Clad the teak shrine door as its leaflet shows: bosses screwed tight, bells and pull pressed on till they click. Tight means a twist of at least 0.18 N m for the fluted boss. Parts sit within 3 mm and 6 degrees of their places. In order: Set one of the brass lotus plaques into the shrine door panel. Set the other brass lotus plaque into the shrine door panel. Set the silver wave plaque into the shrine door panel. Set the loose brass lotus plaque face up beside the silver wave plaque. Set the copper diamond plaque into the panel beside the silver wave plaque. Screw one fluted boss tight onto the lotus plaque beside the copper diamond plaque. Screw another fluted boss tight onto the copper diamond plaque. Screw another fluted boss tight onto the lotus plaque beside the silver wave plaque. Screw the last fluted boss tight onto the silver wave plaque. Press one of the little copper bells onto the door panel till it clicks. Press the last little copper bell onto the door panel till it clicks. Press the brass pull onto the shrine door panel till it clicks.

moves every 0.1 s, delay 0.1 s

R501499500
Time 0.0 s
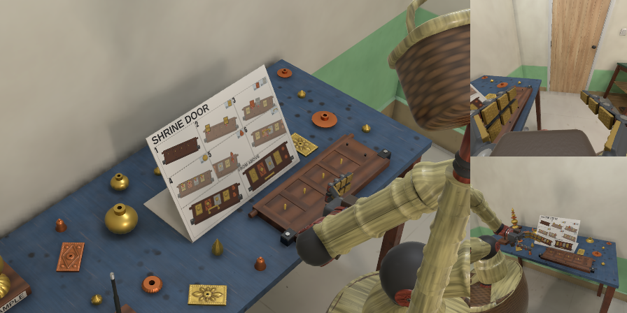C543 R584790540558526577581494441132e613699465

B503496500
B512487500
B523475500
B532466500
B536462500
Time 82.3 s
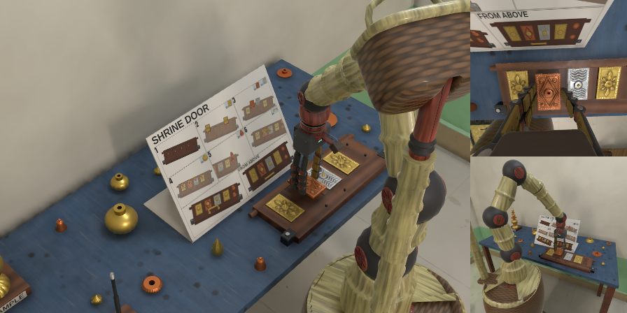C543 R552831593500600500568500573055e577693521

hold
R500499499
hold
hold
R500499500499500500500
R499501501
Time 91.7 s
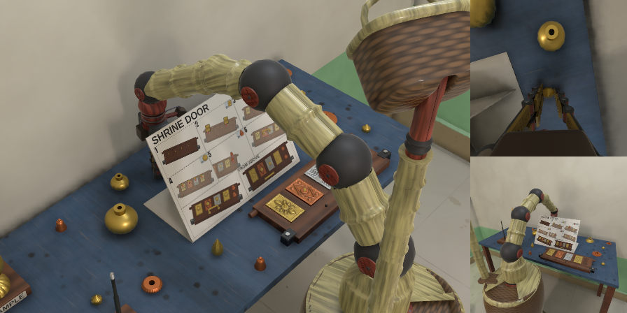C543 R451844618500600500445500583024e520727556

R502475501
R505459504501500501500
R508450506503500503500
R510445507504500504500
R511444507505500505500
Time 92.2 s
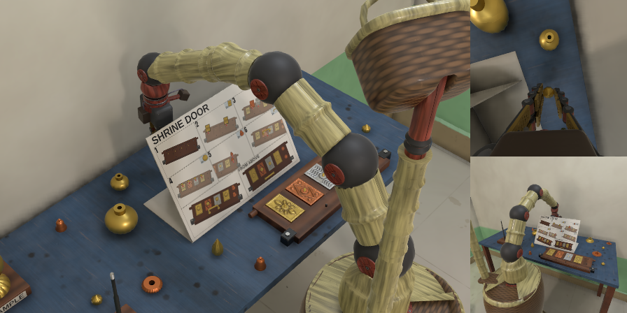C543 R453827620497600503445496583024e525720553

R511445506507500507500
R512445506508499508500
R514444505509495507500
R516444504510490506500
R517446502510488505500
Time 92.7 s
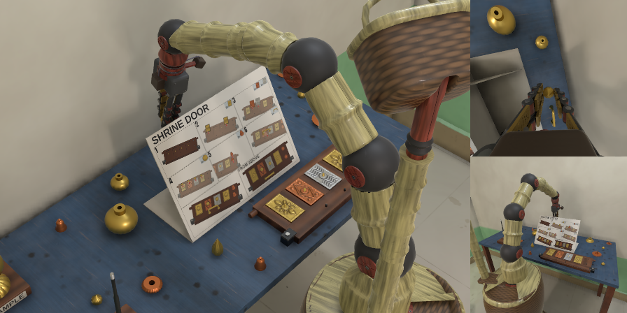C543 R460795623482597518441475577024e544702540

R519447500509487503500
R524449497508487501500
R528452493507487499500
R535460485505487497500
R540470479503487495500
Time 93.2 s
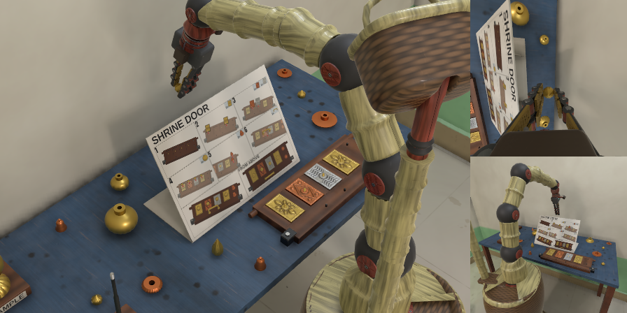C543 R474771620476594526425465556024e560692526

R544487473502488495500
R544501470502488495500
R543514469502487494500
R542521470502487494500
R539529472500487493500
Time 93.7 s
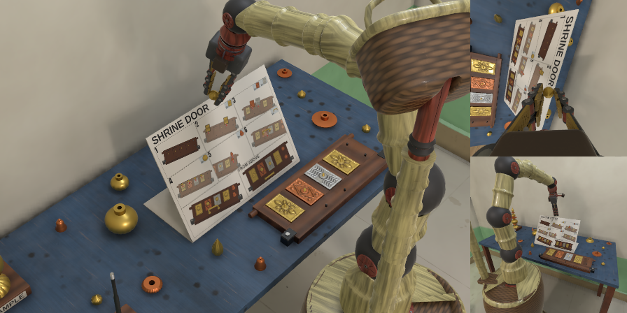C543 R494772607478594525412470538024e573688513

R537532474499487492500
R536535476497487492500
R535536477496487491500
R534538477494487491500
R533539479494487491500
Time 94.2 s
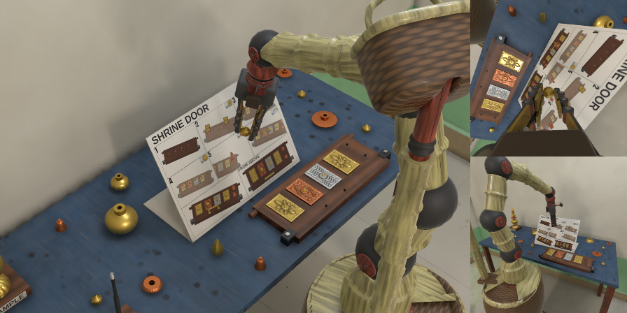C543 R513790594486597518403483516024e581688504

R532541480493487491500
R531541481493487492500
R531542482494487493500
R529541483495487495500
R525537485497488496500
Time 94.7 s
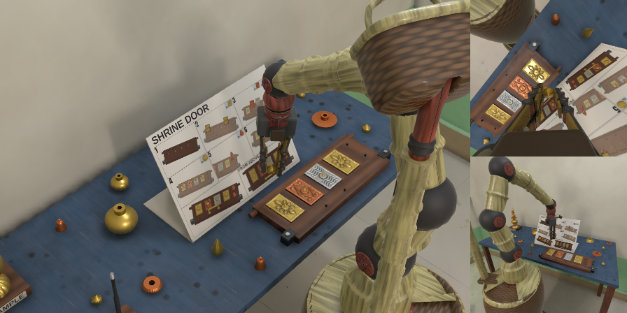C543 R530815583498600503400498490024e578690509

R520532488498490497500
R515526491499492499500
R511521494499494500500
R507515496500496500500
R503511498
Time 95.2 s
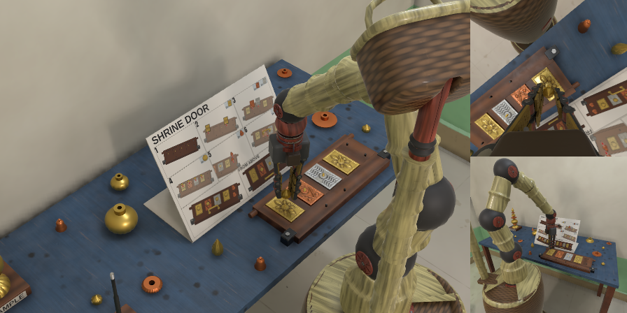C543 R537829579500600500403500477024e577692512

R501506499
R501503500
R501501500
hold
R500499499
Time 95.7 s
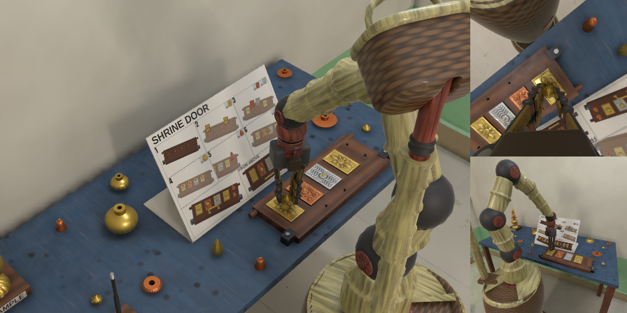C543 R537832579500600501403501477024e576692514

hold
hold
hold
R500502500
R499504500
R499505500
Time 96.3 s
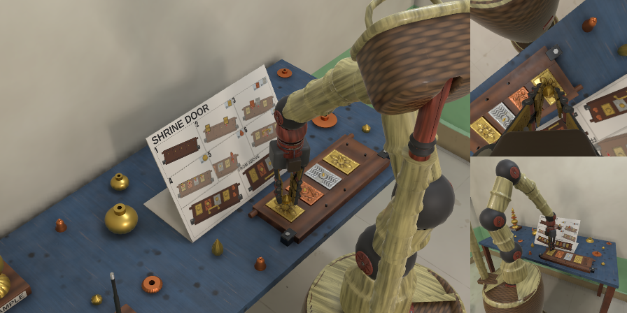C543 R537833579500600501403501477024e575693514

R500504500
R501504500
R501504500
R501504499
R501503499
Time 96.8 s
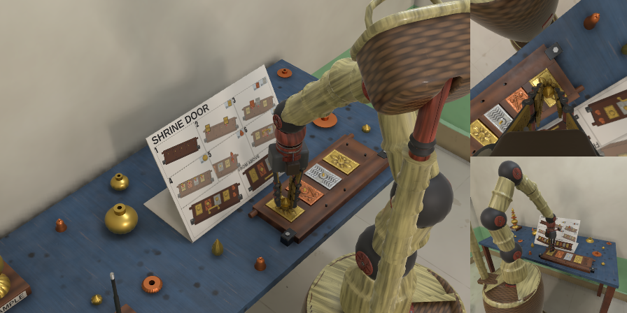C543 R536836579500600501403501477024e574693516

R501502499
R501500500500503500500
R501500500500522501500
R501500500500543500500
R501500499500554500500
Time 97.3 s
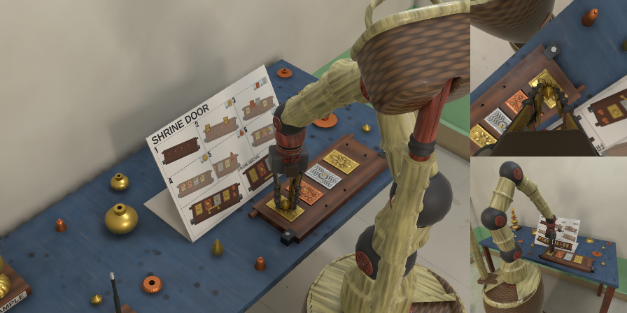C543 R537837579500600501401500488024e573694517

R501500499500556500500
R501500499500556500500
R501500499500556500500
R501500499500557500500
R501500499500557499500
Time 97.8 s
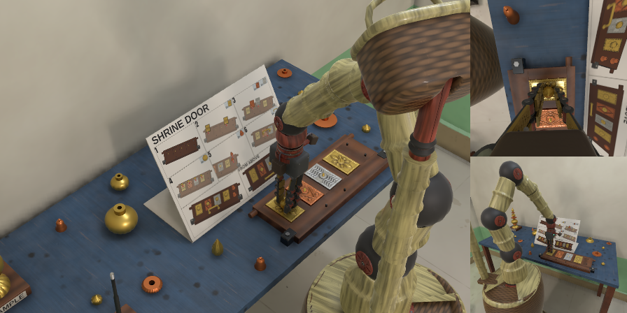C543 R537837579500600501436499577024e574694517

R501500499500556499500
R501500499500556500500
R501500498500556500500
R501500498500556500500
R500500498500556500500
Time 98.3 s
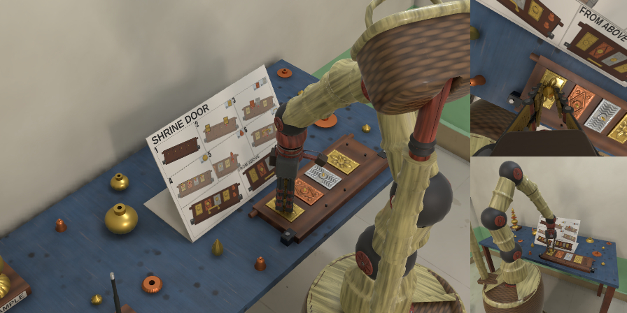C543 R537837579500600501531499595024e574694517

R500500498500556500500
R500500498500556500500
R500500498500556500500
R500500498500556500500
R500500499500556500500
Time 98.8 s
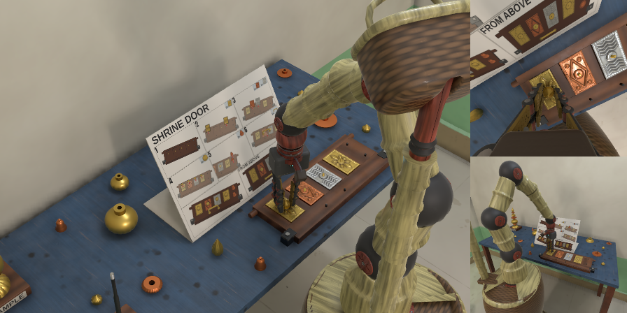C543 R537837579500600501597500524024e574693517

R500500499500557500500
R499500499500557500500
R499500499500556500500
R499500499499556500500
R499500499499556500500
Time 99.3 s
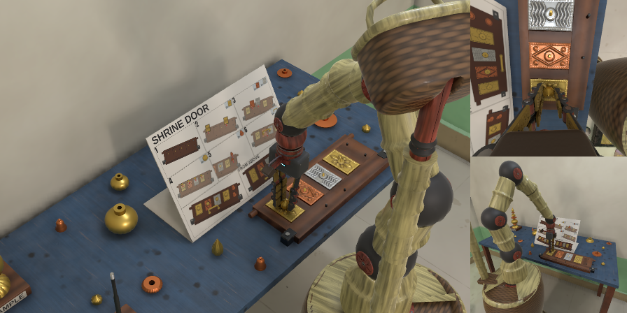C543 R537837579500600501571501430024e574693517

R500500500500556500500
R500500500500556500500
R500500500500556500500
R500500500500556500500
R500500500500552500500
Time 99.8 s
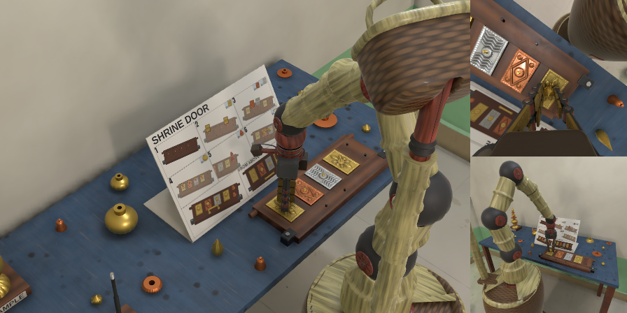C543 R537837579500600501478501402024e573693517

R500500500500534500500
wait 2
R500500500500500500500
R500500500500500500510
R500500500500500500509
hold
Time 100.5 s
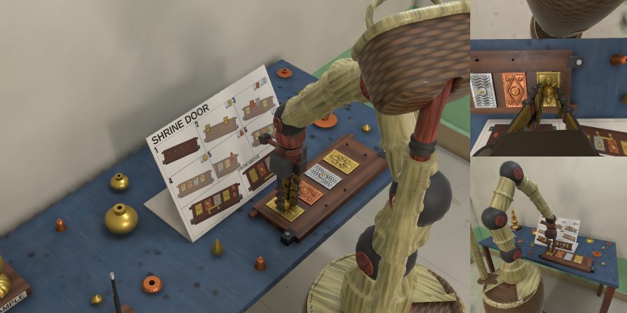C543 R537837579500600501434501425024e573693518

hold
hold
hold
R501498499500496500500
R501498499500477500500
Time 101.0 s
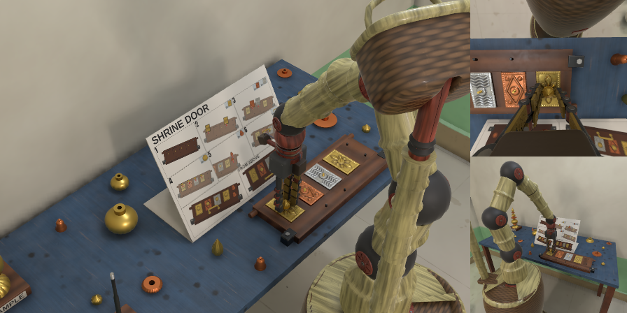C543 R536838579500600501434501425033e573694518

R501498499500456500500
R500498499500446501500
R500498499500444501500
R501498499500444500500
R501499499500443500500
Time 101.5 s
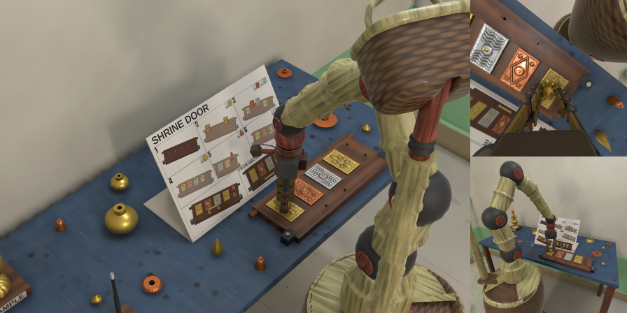C543 R536837579500600501501501400033e573693518

R501499499500443501500
R501499499500443501500
R502498499500444500500
R502498499500444500500
R501499499500443500500
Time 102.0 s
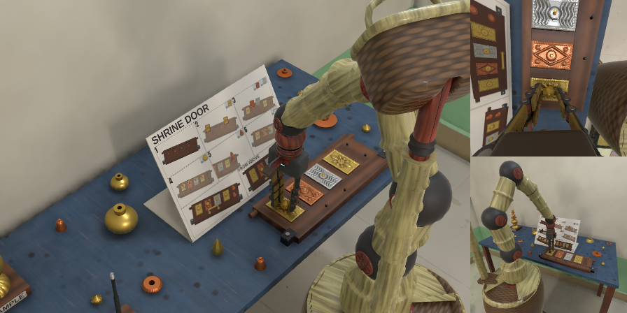C543 R536837579500600501591500458033e574693517

R501499499500443500500
R501499500500443500500
R501498500500444500500
R501499500500444500500
R501499500500443500500
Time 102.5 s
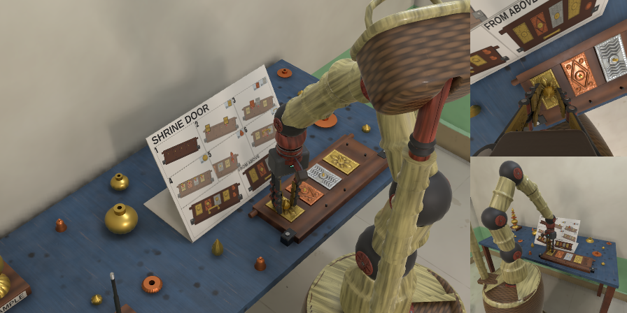C543 R537837579500600501588499548033e573693517

R501499500500443500500
R501498500500443501500
R501498500499444501500
R501499500500444500500
R501499500500443500500
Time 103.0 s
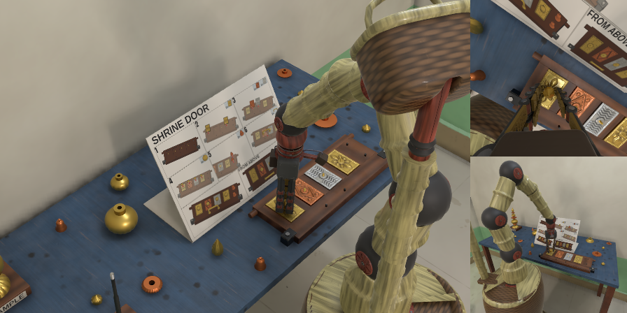C543 R537837579500600500495500600033e573693518

R500499500500443500500
R500498500500443501500
R500499500500447501500
R501498500500467500500
R501499499501487500500
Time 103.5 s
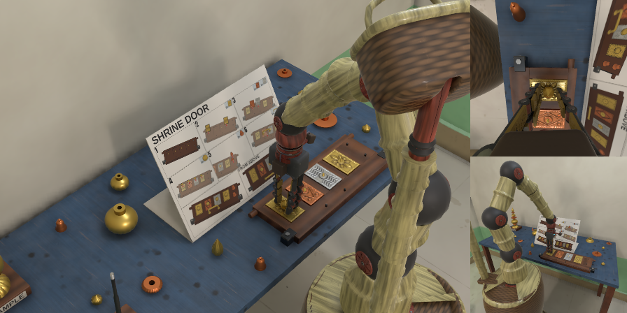C543 R537837579500600500418500557033e573693518

hold
R501499499500500500481
hold
hold
hold
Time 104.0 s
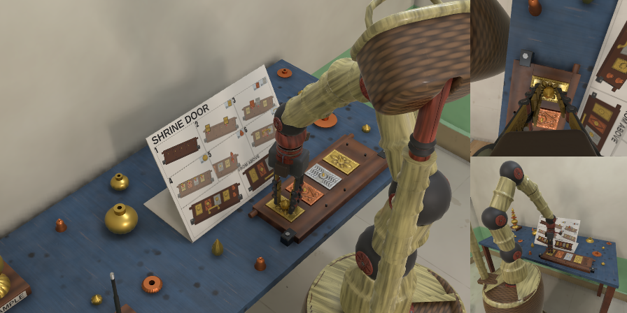C543 R537837579500600500412500547033e573693518

hold
hold
hold
hold
R501498499500504500500
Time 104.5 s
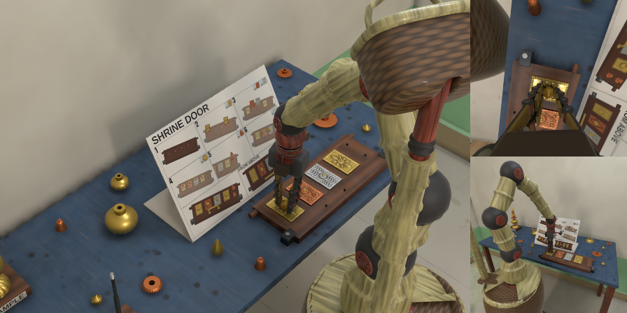C543 R537837579500600501412500547024e573693518

R501498499500523500500
R501498499500544500500
R501498499500554500500
R501498499500556500500
R501498499500557500500
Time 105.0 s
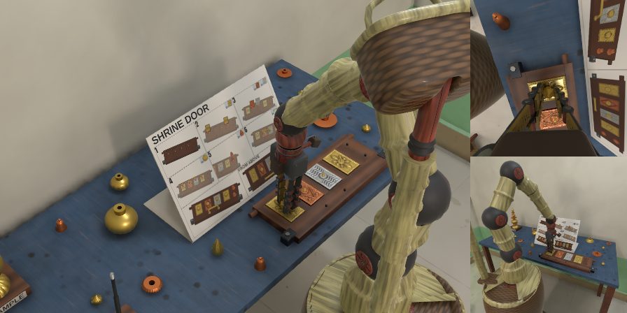C543 R537837579500600500456500590024e573693518

R501498498500557500500
R500498498500557499500
R500498498500557499500
R500498498500556500500
R500498498500556500500
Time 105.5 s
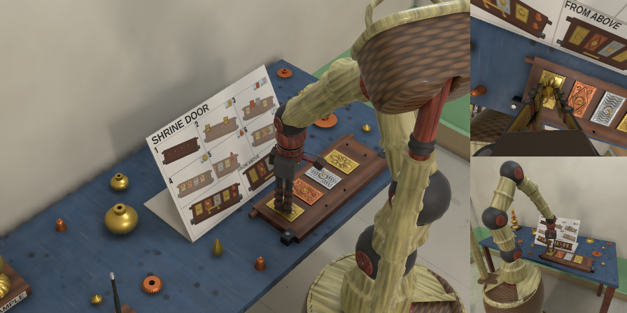C543 R537837579500600501554500584024e573693518

R500498498500557500500
R500498498500557500500
R500498498500557499500
R500498499500557499500
R500499499500556499500
